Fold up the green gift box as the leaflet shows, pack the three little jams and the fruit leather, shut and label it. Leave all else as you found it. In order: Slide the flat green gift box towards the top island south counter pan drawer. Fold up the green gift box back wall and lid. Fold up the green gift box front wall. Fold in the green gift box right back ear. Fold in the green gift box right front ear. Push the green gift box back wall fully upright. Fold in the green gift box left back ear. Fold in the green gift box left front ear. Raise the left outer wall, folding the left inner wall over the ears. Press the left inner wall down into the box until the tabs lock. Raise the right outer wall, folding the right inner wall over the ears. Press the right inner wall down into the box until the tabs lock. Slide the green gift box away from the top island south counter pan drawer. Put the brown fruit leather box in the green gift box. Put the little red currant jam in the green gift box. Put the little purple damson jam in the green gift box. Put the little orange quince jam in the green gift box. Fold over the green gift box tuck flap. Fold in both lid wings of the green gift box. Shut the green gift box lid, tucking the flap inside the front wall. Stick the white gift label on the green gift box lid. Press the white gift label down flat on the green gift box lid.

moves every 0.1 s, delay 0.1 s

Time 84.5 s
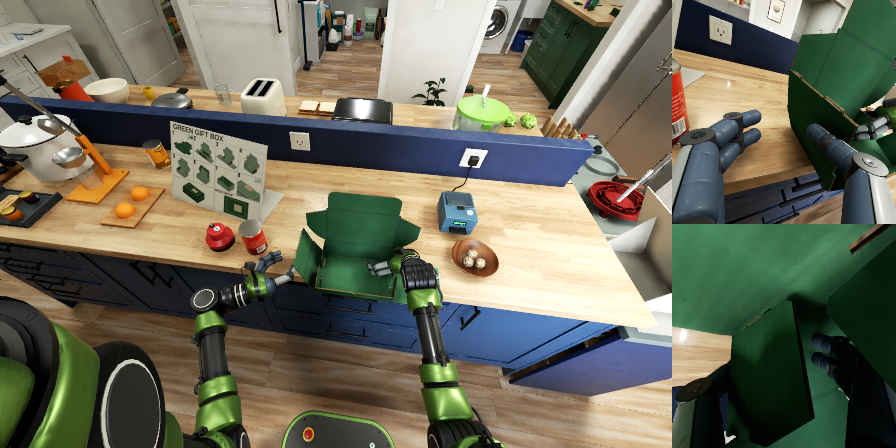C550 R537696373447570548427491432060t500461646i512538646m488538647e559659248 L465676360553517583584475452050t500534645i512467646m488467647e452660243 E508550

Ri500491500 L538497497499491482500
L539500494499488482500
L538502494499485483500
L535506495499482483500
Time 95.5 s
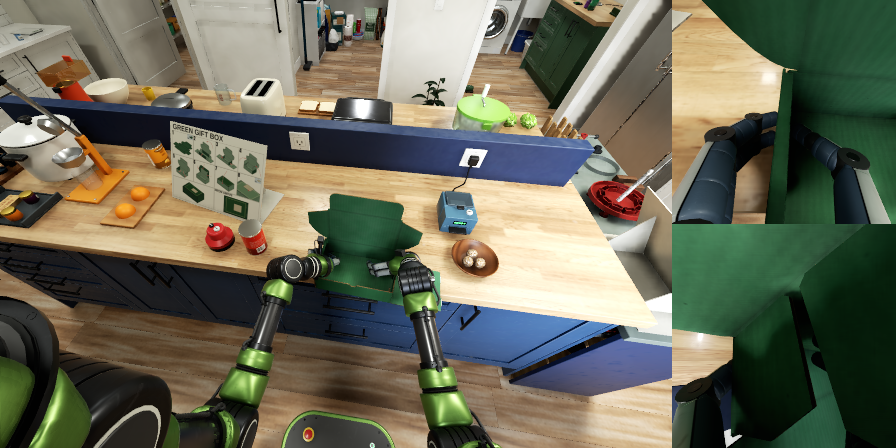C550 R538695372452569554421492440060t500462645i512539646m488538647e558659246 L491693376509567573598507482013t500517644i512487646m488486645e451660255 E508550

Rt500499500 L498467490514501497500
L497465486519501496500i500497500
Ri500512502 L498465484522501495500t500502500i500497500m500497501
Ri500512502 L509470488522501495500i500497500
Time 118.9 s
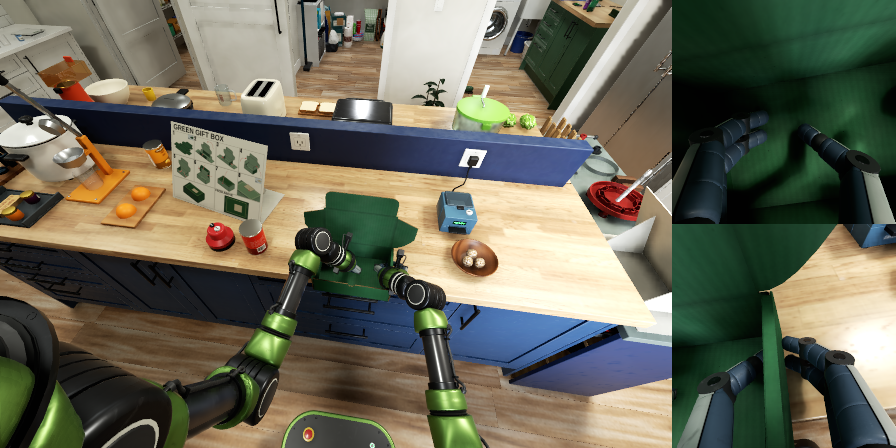C550 R546695366514568572598500481007t500482645i512506646m488507646e559660238 L507696368508592538591508460032t500523644i512475646m488474645e458656274 E508550

R497481501505501493500t500497500i500505500m500505500
R497472496510501496500t500494500i500511500m500510500 Li500501500m500502501
R498468491514500497500t500497501i500510501m500509501 Lt500502501m500502501
R497465486519499497500t500500501m500507501
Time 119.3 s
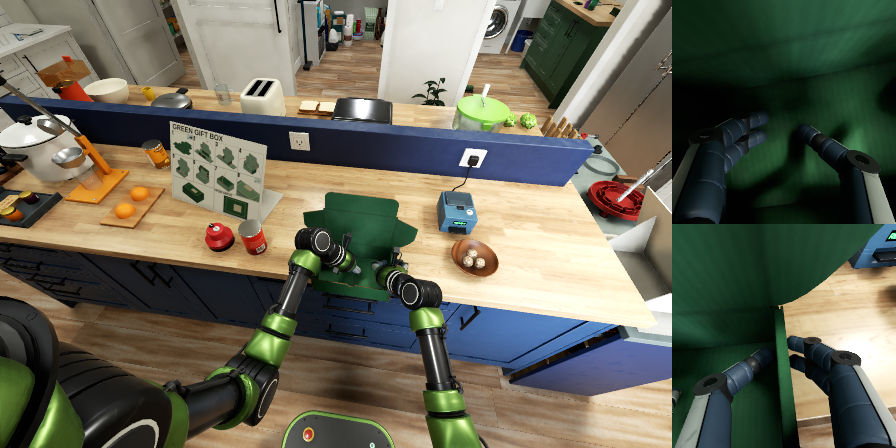C550 R545689366519564574598492481017t500479645i512512646m488512645e559660236 L507696367508593537591508460032t500523644i512475646m488474645e458656273 E508550

R495465486522498496500
R486470493522498496500t500502500
R478478502519499496500
R475490507513499497500m500501500
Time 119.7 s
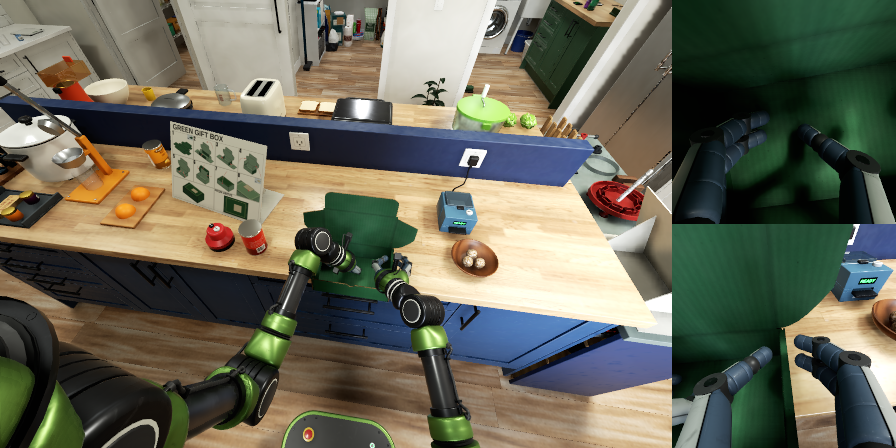C550 R543677362520545587598493481024t500478646i512519647m488519646e560659225 L507696367508592537591508460031t500523644i512476646m488474645e458656274 E508550

R479502506
R487509504
R493512502
R497512502
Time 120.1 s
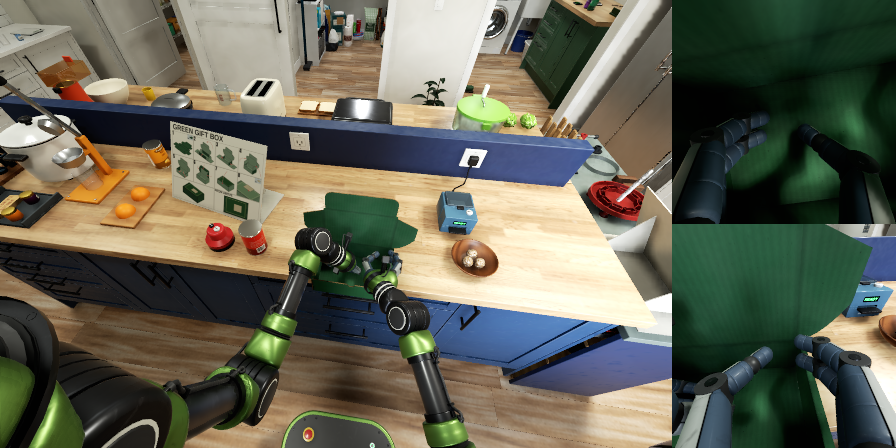C550 R536675363521534592598493481024t500479646i512520647m488520646e561659225 L507696367508592537591508460031t500523644i512476646m488474645e458656273 E508550

R499511501
R500508501
hold
hold
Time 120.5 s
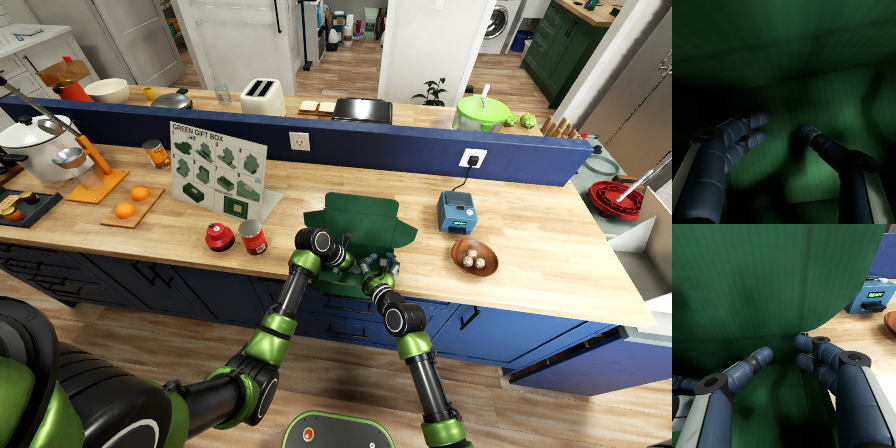C550 R536678364520534592598493481024t500479646i512520647m488520646e561659225 L507696367508592537591508460031t500523644i512476646m488474645e458656273 E508550

hold
R500507501
R500510501m500501501
R500514501
R500517501
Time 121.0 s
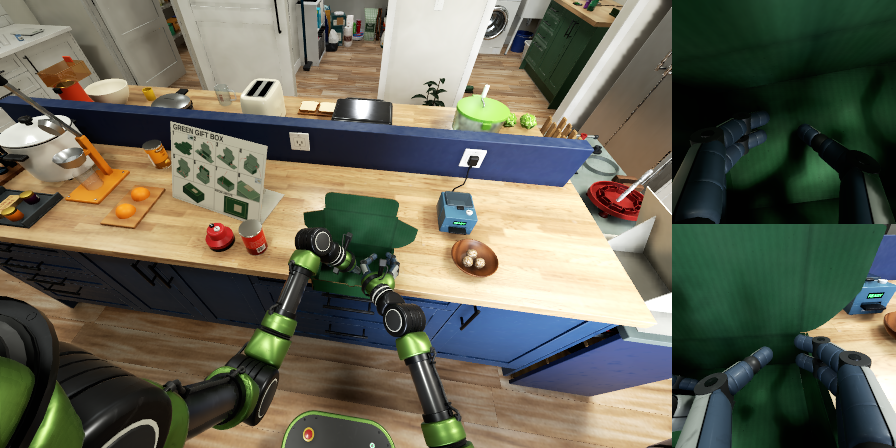C550 R536679364521533592598492481024t500479646i512520647m488520646e561659226 L507696367508592538591508460031t500523644i512476646m488474645e458656274 E508550

hold
R501516501
hold
hold
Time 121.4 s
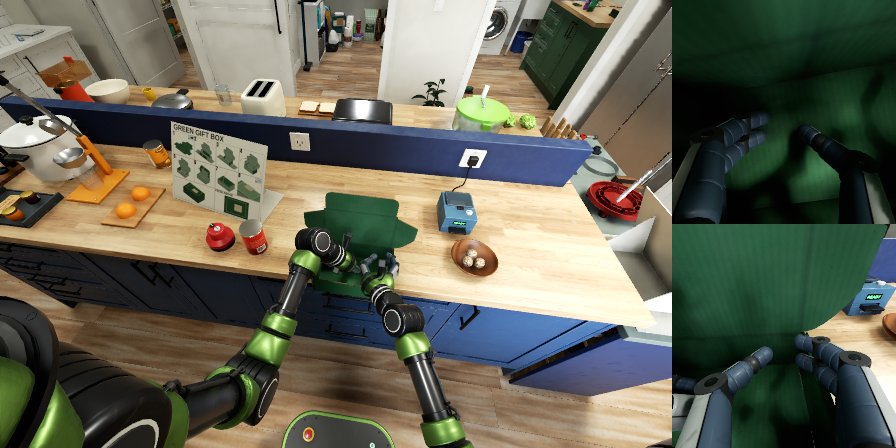C550 R536679364522532592598491480023t500479646i512520647m488519646e562659227 L508696368508592538591508460031t500523644i512476646m488474645e459656274 E508550

hold
R500508501m500503502 L499511500
R500501501 L499509500
R500493501 L499508500
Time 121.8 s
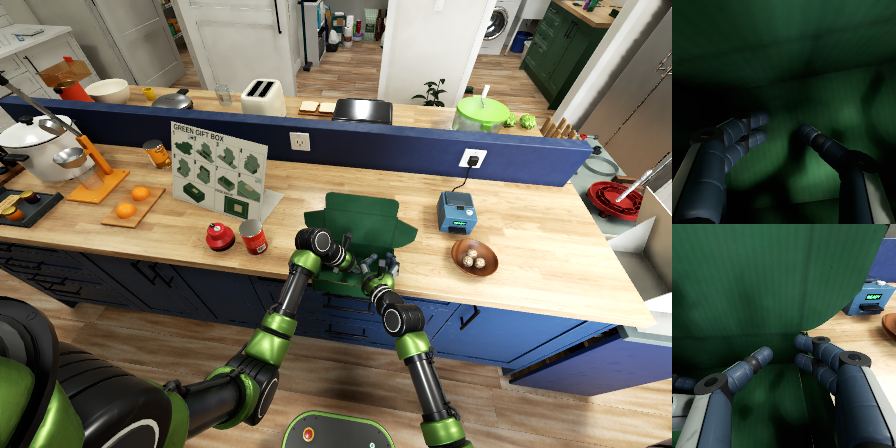C550 R536679364522533592598491480023t500479646i512520647m488519646e562659227 L508696368508592538591508460031t500524644i512476646m488474645e459656274 E508550

R501487503m500503501 L499506501
R501487510 L500506508
R502491517m500500499 L502506516
R503497522m500499499 L503506523t500502501
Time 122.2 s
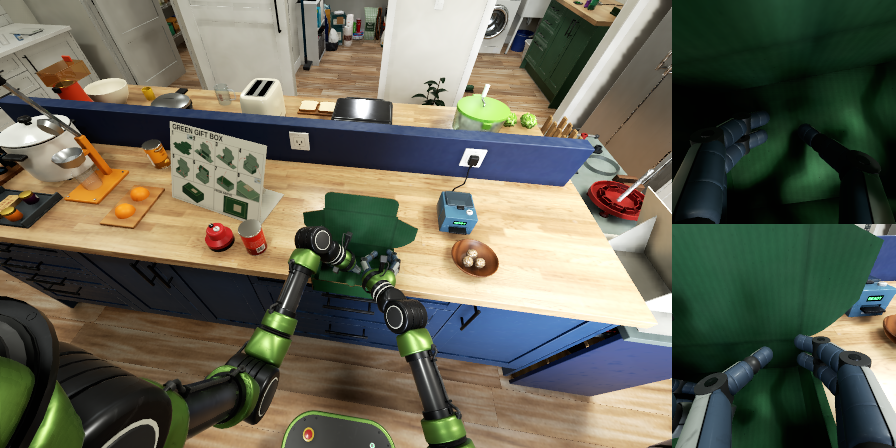C550 R536675365520534592598493481025t500479646i512520647m488522648e561659226 L507696368508593537591508460031t500524644i512476646m488475645e458656274 E508550

R504500525 L503506526i500499500m500499501
R504501526 L503506528
R504500526 L503506527
R503500526 L503506527
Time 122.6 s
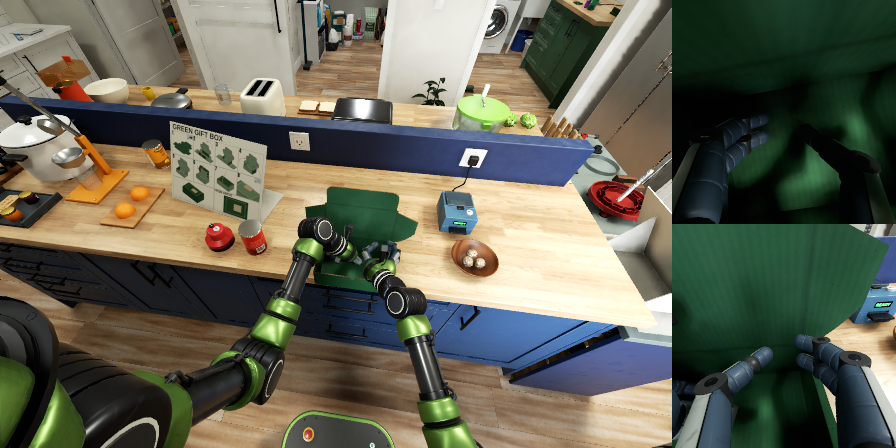C550 R537675373520534592598493481024t500479646i512520647m488520647e559660233 L508696376508593536591508460031t500524644i512475646m488477645e460654281 E508550

R503500525 L502506526t500503502
R503500525 L502506527
R504500524 L502506525
R503500517 L502507518
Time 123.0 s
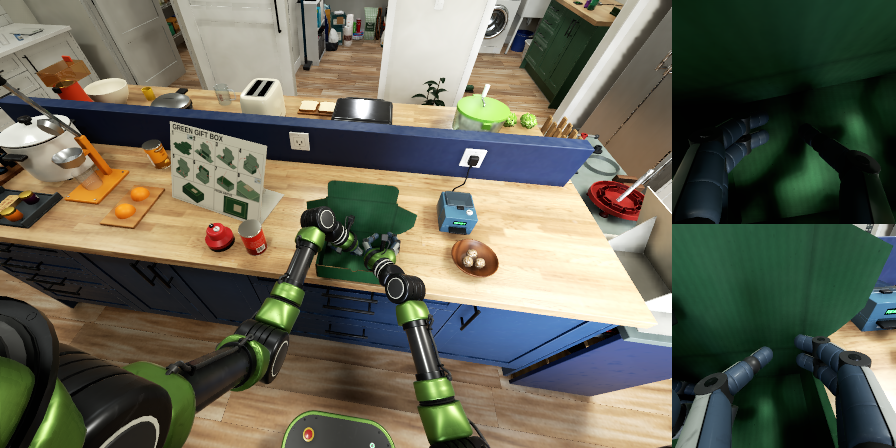C550 R538675382520534592598493481024t500479646i512520647m488520647e558660241 L510696385508593536591508460032t500524644i512475646m488477645e462650289 E508550

R501500509 L501507510t500502501
hold
hold
hold
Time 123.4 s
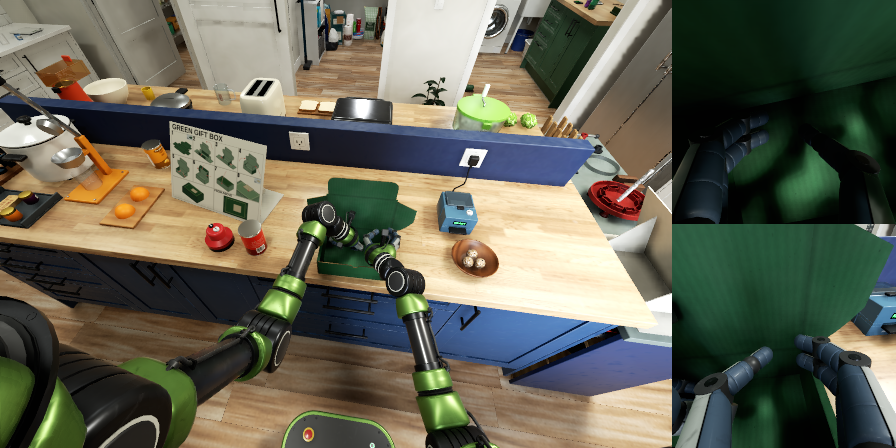C550 R539675385520534592598493481024t500479646i512520647m488520647e557659245 L510696388508593537591508460032t500524644i512475646m488476645e463648293 E508550

hold
hold
R499503498500499500500
R499505496500497500500
R499507494500496500500
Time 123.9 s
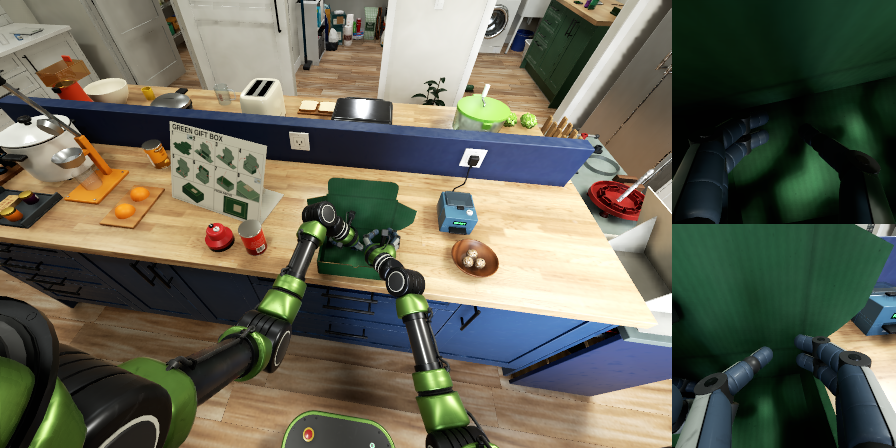C550 R538676385520534592598493481024t500479646i512520647m488520647e557659245 L510696388508593537591508460032t500524644i512475646m488476645e463648293 E508550

R499507493500496500500
R498507493500496500500
R498508493500496500500
R499510495
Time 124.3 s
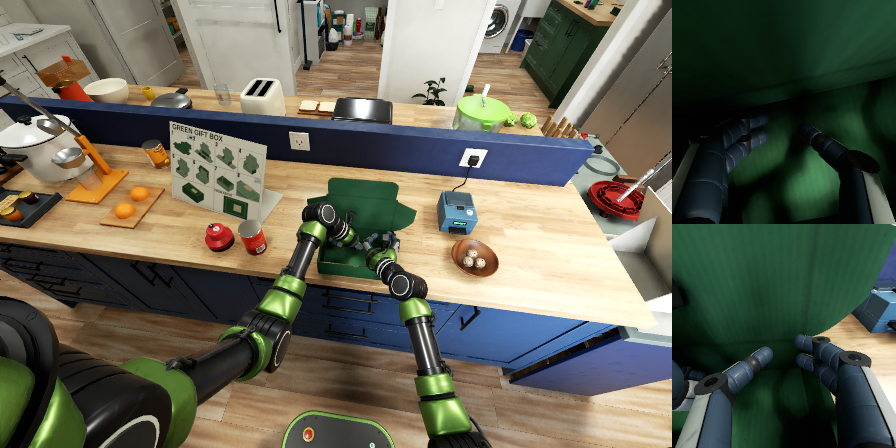C550 R538678383515534593599493486024t500479646i512520647m488520647e558659243 L510696388508593537591508460032t500524644i512475646m488476645e463648293 E508550

R499513497500498500500
R500516499
R500520499
R500520499
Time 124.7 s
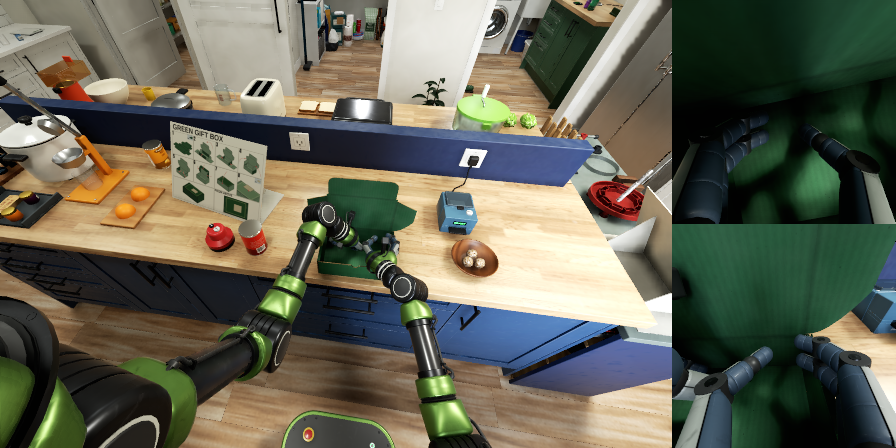C550 R538679383514532594599492488024t500479646i512520647m488520646e558660243 L510696389508592537592508460032t500525644i512475646m488477645e464648294 E508550

R500520499
Lm500498501
Rm500500501
hold
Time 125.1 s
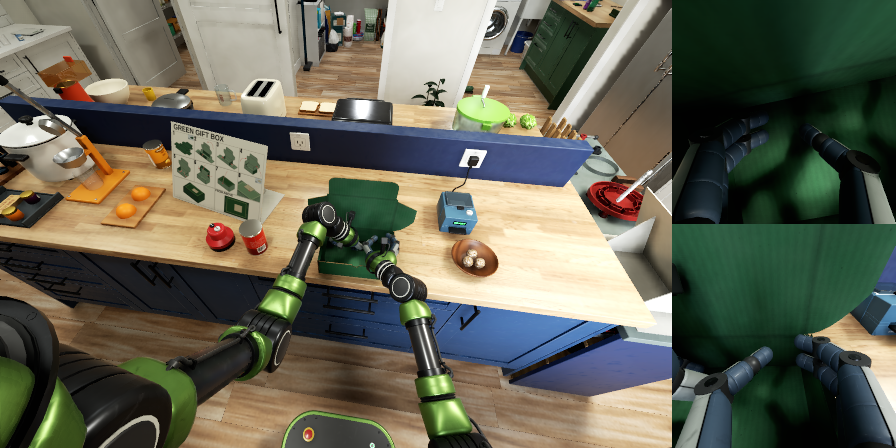C550 R538680383515532594599490488024t500479646i512520647m488520646e559659244 L511696389508592537592508461032t500525645i512475646m488476646e464648294 E508550

hold
E508498
E529491
E554484
E567480
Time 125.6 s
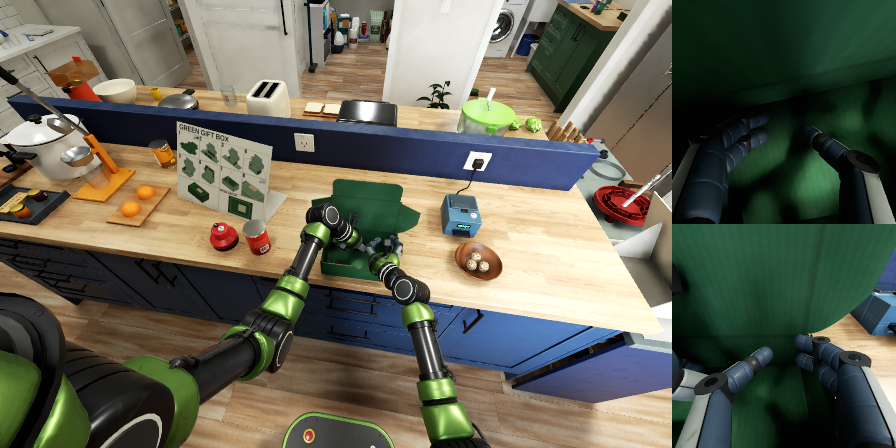C549 R544680382518532593598489484024t500479646i512520647m488520646e559660242 L516696389510592537590508457032t500525645i512475646m488476646e466648295 E510549

E557483
hold
Rm500500501
hold
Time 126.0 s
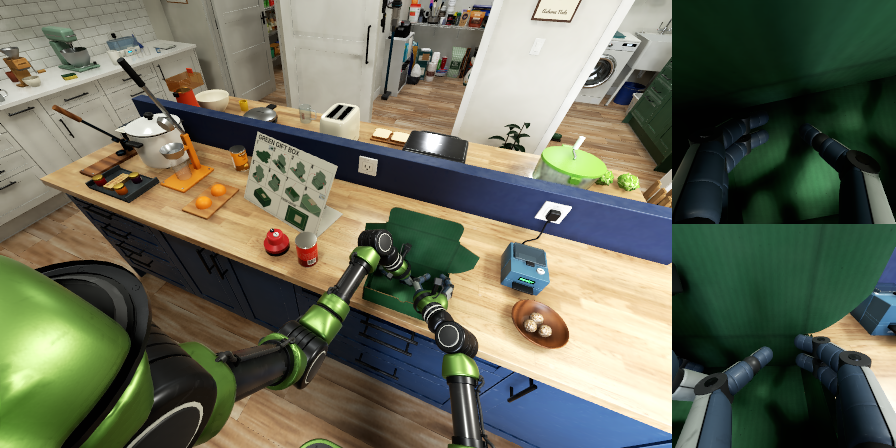C545 R579681367540532586591489461024t500479646i512520647m488520646e560661227 L554697380518592534577508437032t500525645i512475646m488476646e483649301 E524545

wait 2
Rm500500501
hold
R499514498t500492500i500509500m500509501 L499502500
R499504497t500487500i500513500m500517501 L499493500
R497491495496500507500i500512500m500519501 L498478498500499501500
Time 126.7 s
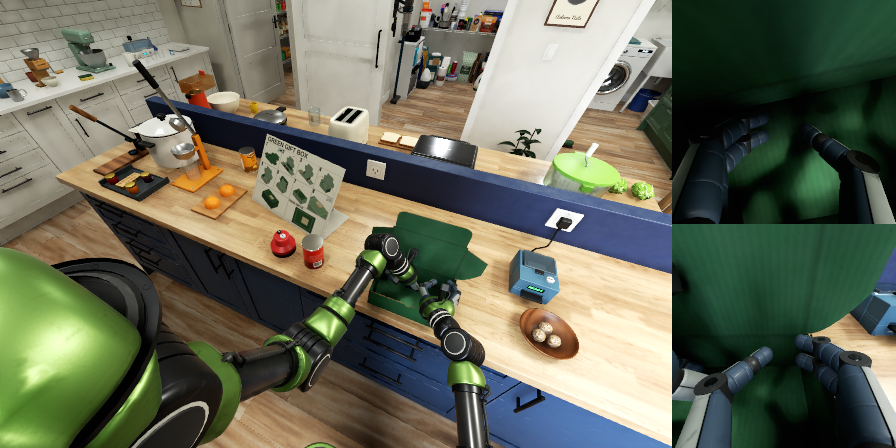C545 R582681365542532585591489460026t500477646i512521647m488520647e560661226 L557697379519592533576508436033t500525645i512475646m488476646e485650301 E525545

R496476490489502511500m500519500 L496460494502497500500
R492461481482503515500m500514500 L491448486504495499500t500501500i500499500
R488451470474505519500m500501499 L485443478505494498500
R484454458468507521500m500495500 L480443475506494495500m500499500
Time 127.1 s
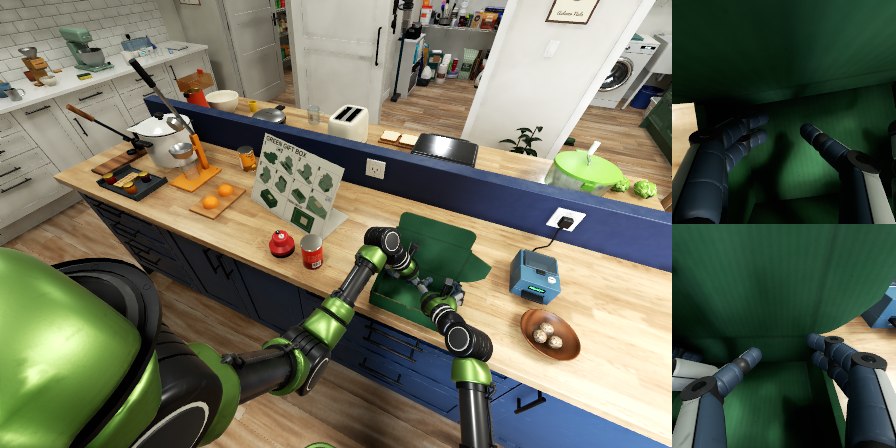C545 R579676361538546580591494460053t500466646i512533647m488540647e559661224 L554687376517592535578509438035t500527645i512475646m488475646e482651297 E525545

R481459449465507521500m500493500 L479445477506494492500
R479468442466507520500m500495500 L479446479507495488500
R477476438467506519500 L480446480507496486500
R480485446474505515500 L483455482506497487500
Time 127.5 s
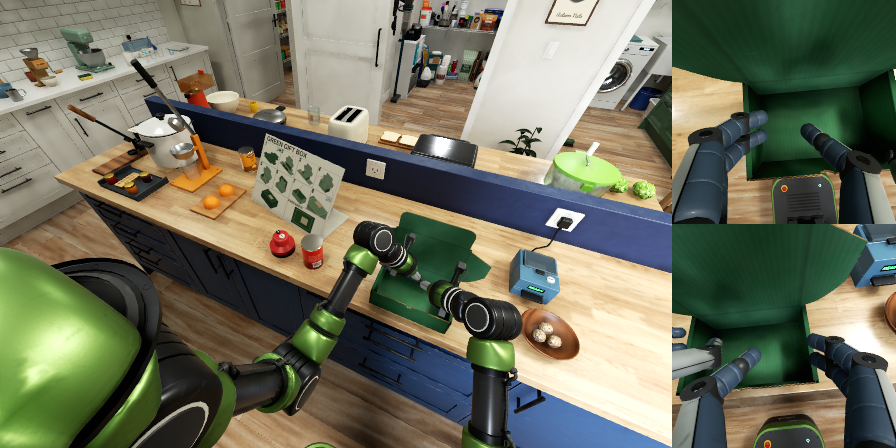C545 R573662346528579554589499455051t500466646i512533647m488534647e561660233 L548668369522588543583507444036t500527645i512474646m488474646e477655291 E525545

R487491465484503509500 L489472488
R494497483492502504500 L495488494
hold
hold
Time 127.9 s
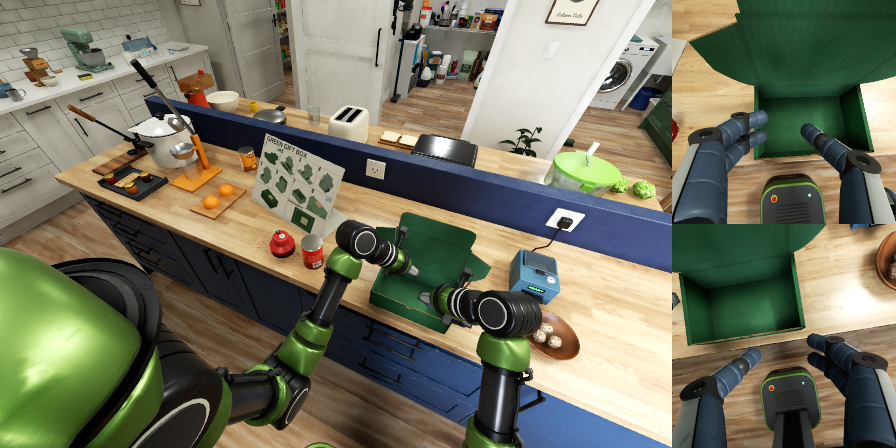C545 R568659331519592534587500451050t500466646i512533647m488533647e561659236 L544656365531582548584500446036t500527645i512474646m488474646e473657286 E525545

hold
hold
hold
R499499498 L499499497
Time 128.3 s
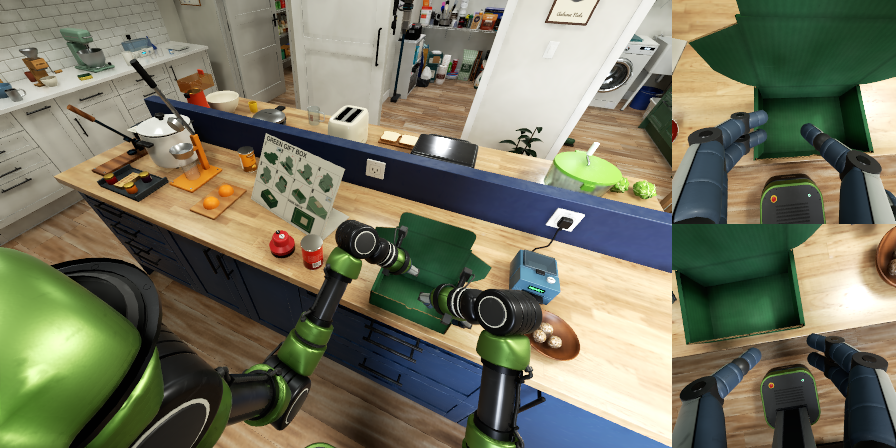C545 R568659331518593533587500451050t500466646i512533647m488533647e561659236 L544656364531582548584500446036t500527645i512474646m488474646e473657286 E525545

R499500497 L499499497
R499500498
hold
hold
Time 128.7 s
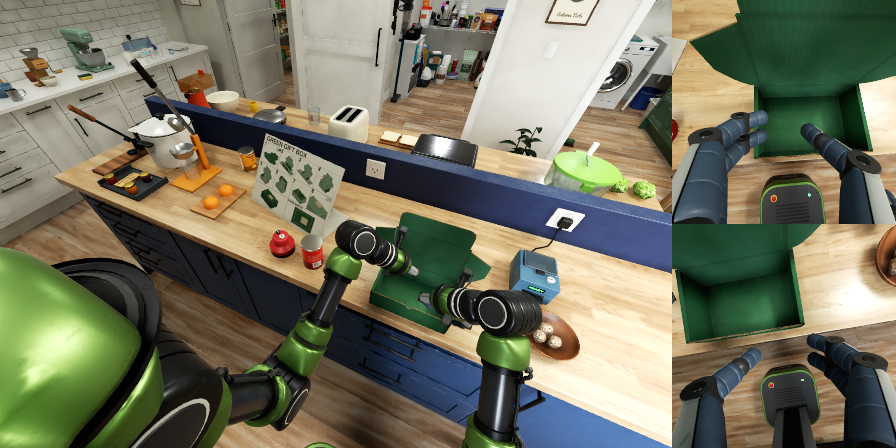C545 R567659331518593533587500451050t500466646i512533647m488533647e561659236 L544656364531582548584500446036t500527645i512474646m488474646e473657286 E525545

B500501500
B502504502
B505508506
B508513509
B511518512
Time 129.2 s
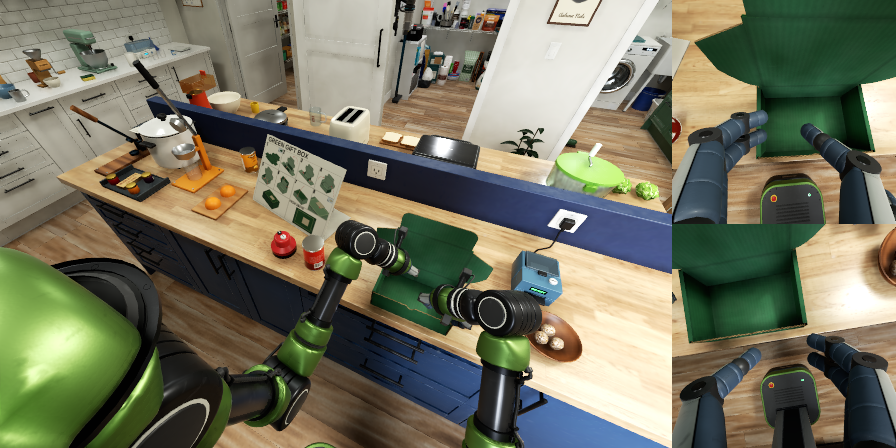C545 R567659331518593533587500451050t500466646i512533647m488533647e560659237 L544656364530582548584500446036t500527645i512474646m488474646e472657287 E525545

B514523514
B516528517
B518532520
B520536523
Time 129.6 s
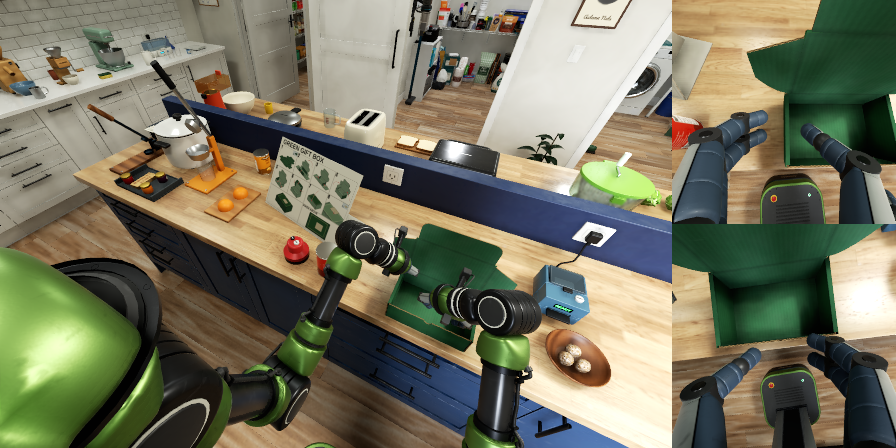C545 R567659331518593533587500451050t500466646i512533647m488533647e561659237 L544656364530582548584500446036t500527645i512474646m488474646e472657286 E525545

B522540526
B524544528
B526547530
B528550532
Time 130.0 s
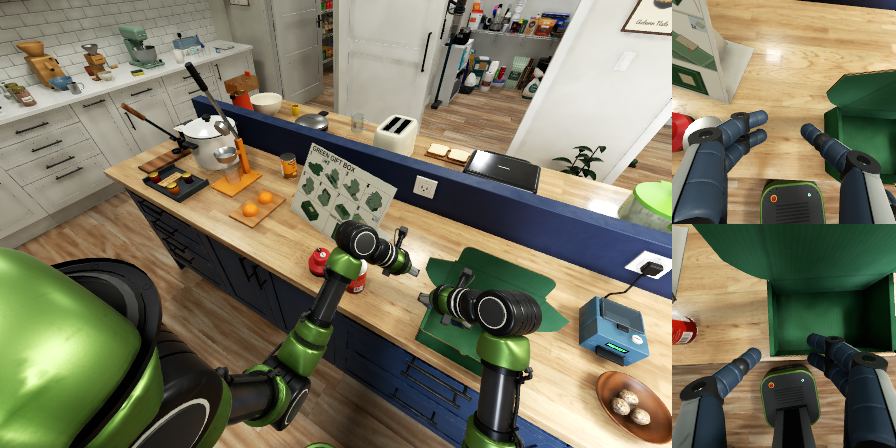C545 R567659331518593533587500451050t500466646i512533647m488533647e561659237 L544656364530582548584500446036t500527645i512474646m488474646e472657286 E525545

B530553534
B531556536
B532559538
B533561539
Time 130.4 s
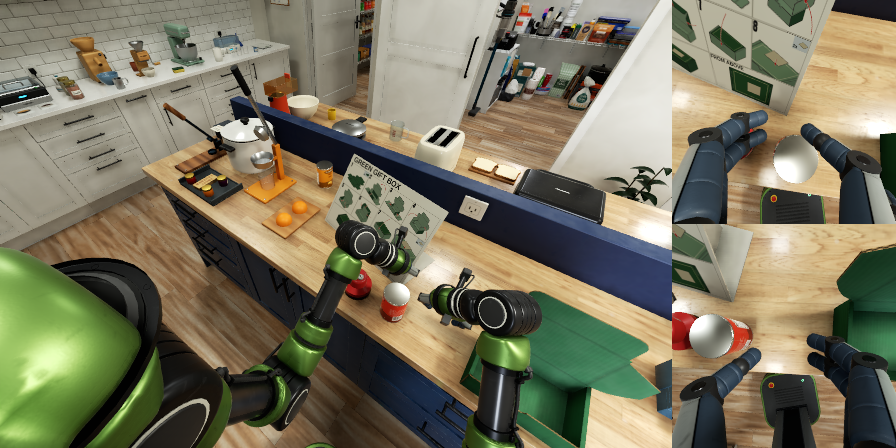C545 R567659331518593533587500451050t500466646i512533647m488533647e561659236 L544656364530582548584500446036t500527645i512474646m488474646e472657286 E525545

B534562539
B535563540
B535564541
B536565542
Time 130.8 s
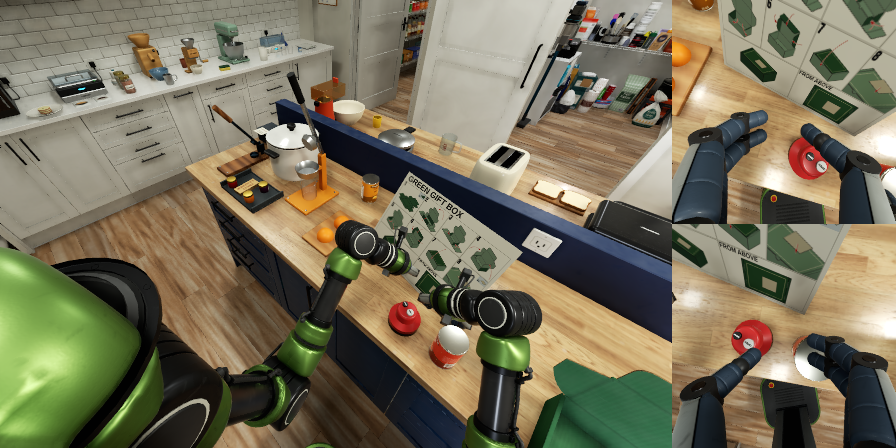C545 R567659331518593533587500451050t500466646i512533647m488533647e561659236 L544656364530582548584500446036t500527645i512474646m488474646e473657286 E525545

B536566542
B536566541
B535565541
B534563540
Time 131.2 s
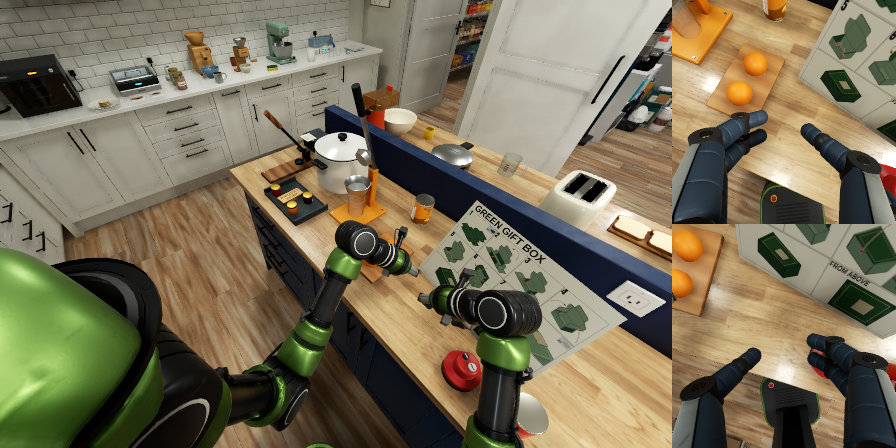C545 R567659331518593533587500451050t500466646i512533647m488533647e561659236 L544656364530582548584500446036t500527645i512474646m488474646e472657285 E525545

L499499498 B534562540
B533561539
B532559538
B531556536
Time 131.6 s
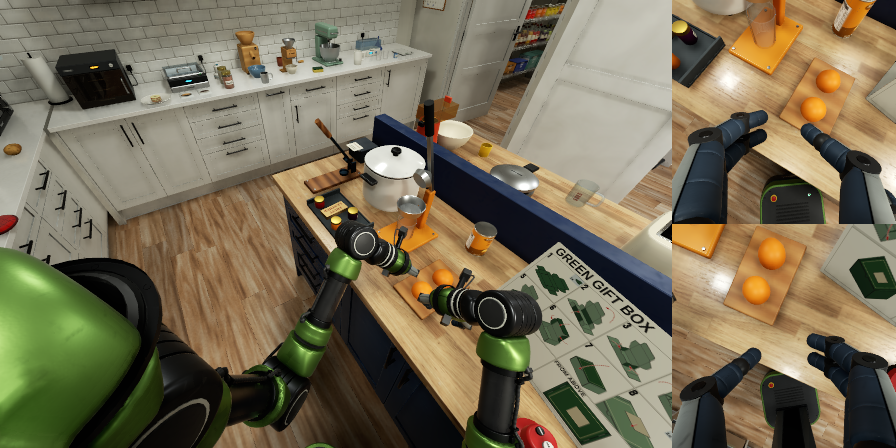C545 R567659331519593533587500451050t500466646i512533647m488533647e561659236 L544656364531582548584500446036t500527645i512474646m488474646e472657285 E525545

B530554534
B529551532
B527548530
B525544529
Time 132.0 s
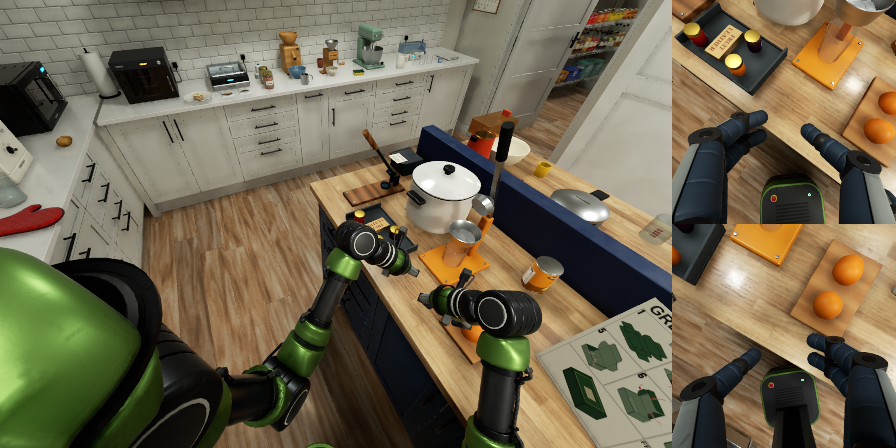C545 R567659330519593532587500451050t500466646i512533647m488533647e561659235 L544656364531582548584500446036t500527645i512474646m488474646e473657285 E525545

B522541526
B520537524
B519532521
B517528518
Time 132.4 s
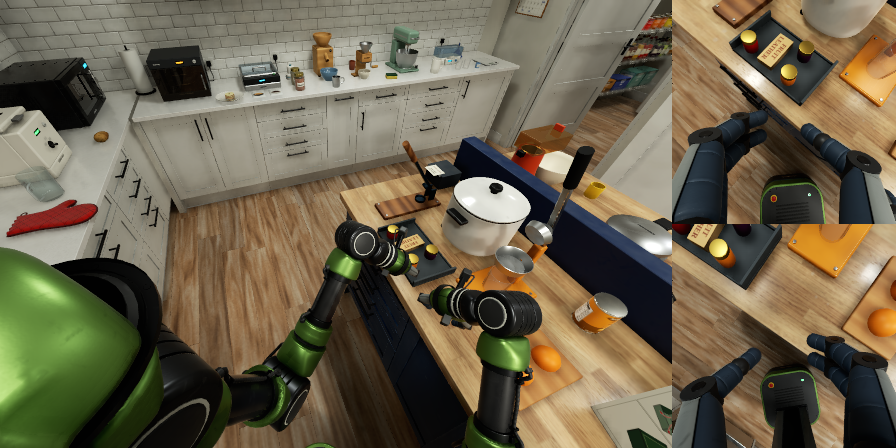C545 R567659330519593532587500451050t500466646i512533647m488533647e561659235 L544656364531582548584500446036t500527645i512474646m488474646e473657285 E525545

B514524515
B511519512
B508514509
B505509506
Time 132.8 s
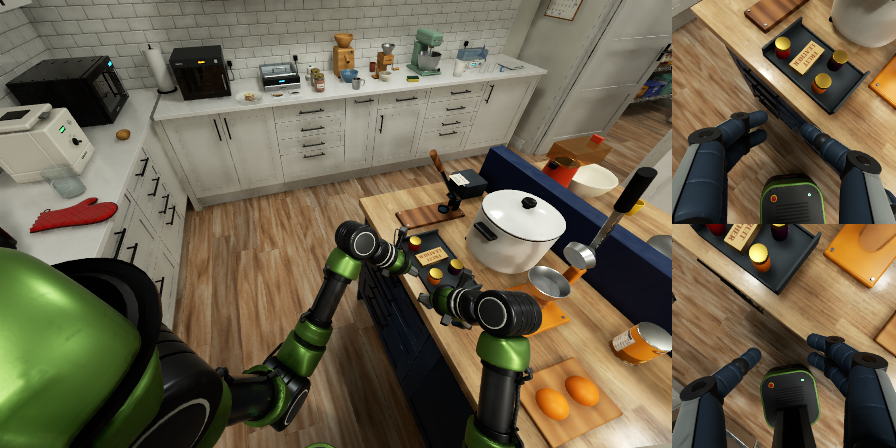C545 R568659330519593532587500451050t500466646i512533647m488533647e562659235 L544656364531582548584500446036t500527645i512474646m488474646e473657285 E525545

B503505503
hold
hold
hold
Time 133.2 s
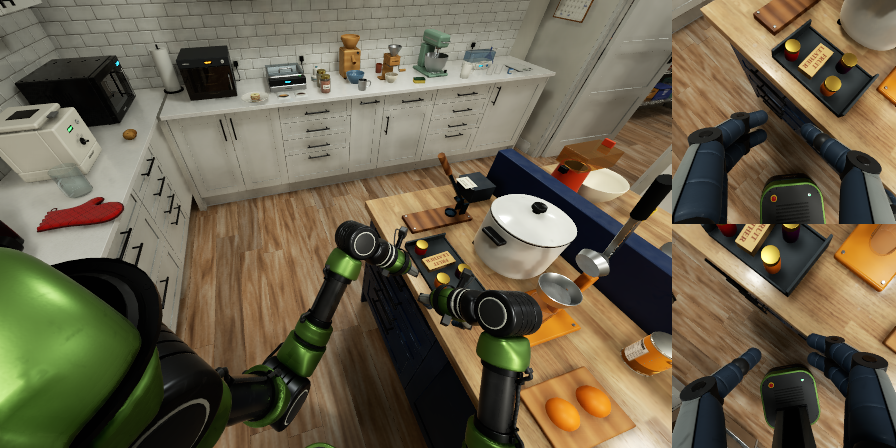C545 R568659331519593533587500451050t500466646i512533647m488533647e562659236 L544656364531582548584500446036t500527645i512474646m488474646e473657285 E525545

hold
hold
R501501503t500499500 L501501502t500501500i500499500m500499500
R513507518t500491500i500509500m500509500 L512506515500498500500t500510500i500490500m500490500
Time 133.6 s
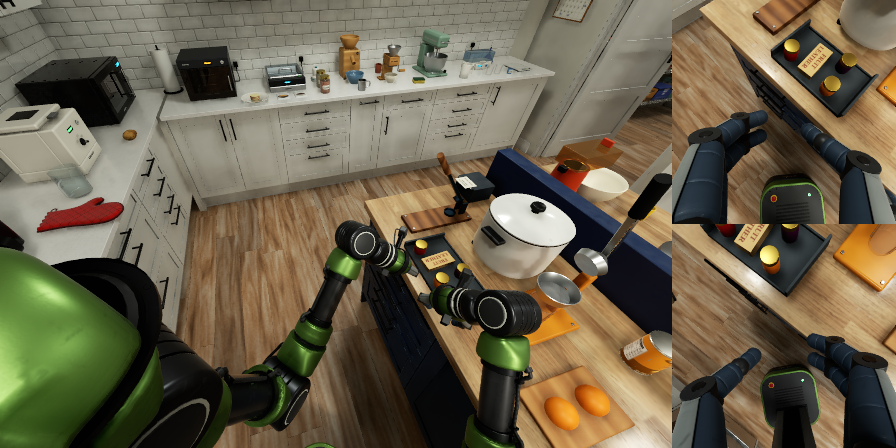C545 R567659331518593533587500451050t500466646i512533647m488533647e561659236 L544656364530582548584500446036t500527645i512474646m488474646e473657286 E525545

R527513536t500483500i500517500m500517500 L524513530500496500500t500518500i500482500m500482500
R538519550t500484500i500517500m500517500 L534519542500494500500t500520500i500480500m500480500
R542521556 L537522548500493500500t500513500
R542521557 L538522549501493500500
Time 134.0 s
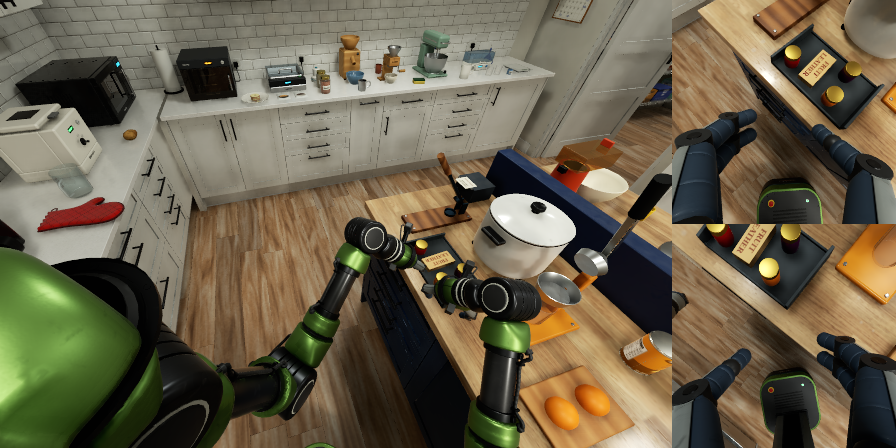C545 R575663341518593532587500451078t500452646i512547647m488547647e564658244 L551660373529582549586500449067t500543646i512459647m488459647e477655291 E525545

R542521556 L537520548501493500500
R542520556t500499500 L537520547501494499500
R541520556 L537520547501494499500
R542520556 L537521548501493499500
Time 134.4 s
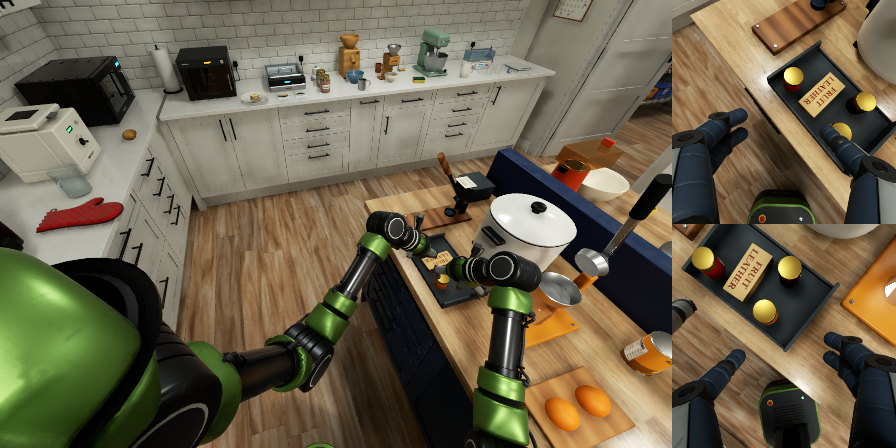C545 R588670360518593532587500451086t500448646i512551647m488551647e570651257 L563667389524583551590500456079t500549646i512452647m488452646e485648301 E525545

R540520553 L535520546501493500500
R529514538 L525513532
hold
L503501503
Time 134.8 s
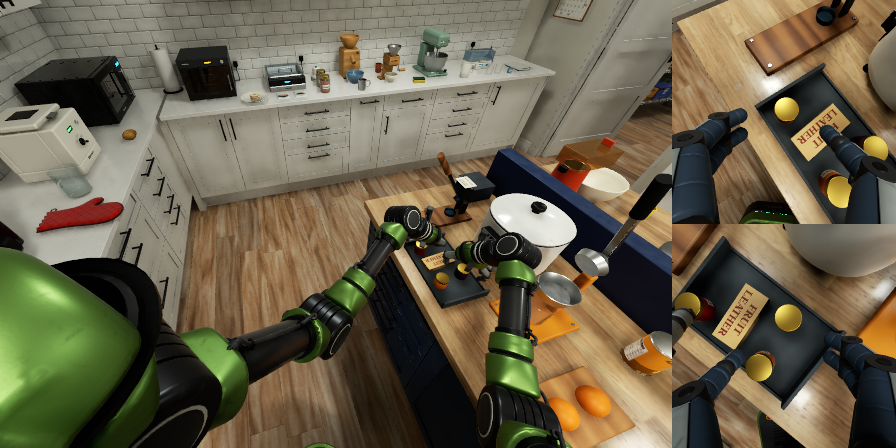C545 R601677378518593532587500451087t500448646i512551647m488551647e577641271 L574674404521582553593500463079t500549646i512452647m488452646e494637311 E525545

hold
hold
hold
hold
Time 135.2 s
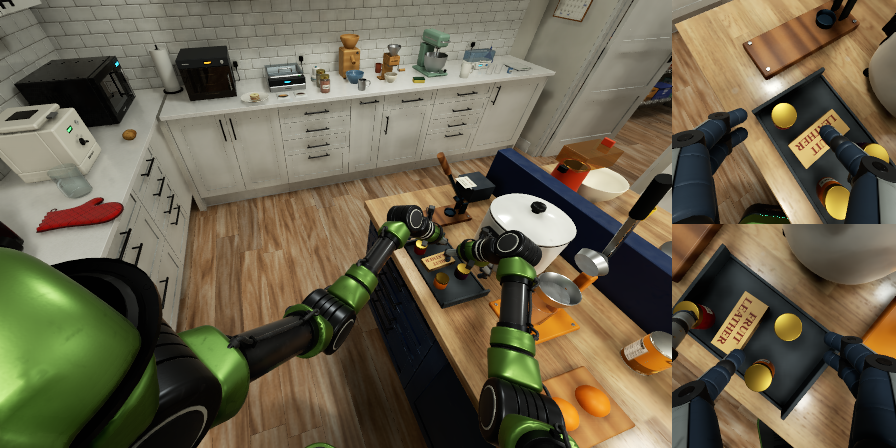C545 R602678380518593533587500451087t500448646i512551647m488551647e578640272 L575675406521582553593500464079t500549646i512452647m488452646e495636313 E525545

hold
hold
L499498499
R499498499
